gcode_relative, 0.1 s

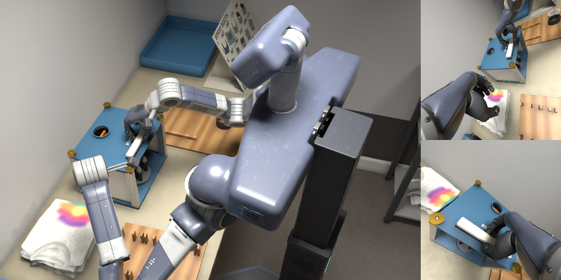R 506 -55 1020, 1 -2 -100, 98 19 1, 16, tips 15 30 124, 24 61 125, 7 60 125, -10 43 56, -22 42 51. L 433 209 1083, 0 0 -100, -78 63 0, 34, tips 15 -22 124, 21 -71 125, 4 -71 125, -12 -72 121, -27 -73 109. Base. Camera -188 720 2055, 34 -61 -72, -87 -48 0

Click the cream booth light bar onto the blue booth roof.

T1 G91 G1 X-0.4 Y-0.1 Z-3.3 A0.0 B0.0 C0.0 S1.2
